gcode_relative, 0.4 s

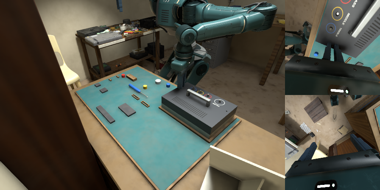R 357 -215 307, 0 0 -100, 0 100 0, 110. L 219 509 90, 1 0 -100, 79 61 1, 11. Base. Camera 501 1058 477, -16 -80 -58, -97 24 -6

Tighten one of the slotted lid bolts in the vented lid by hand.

T2 G91 G1 X0.0 Y-0.1 Z0.0 A0.1 B0.0 C13.1 S1.6
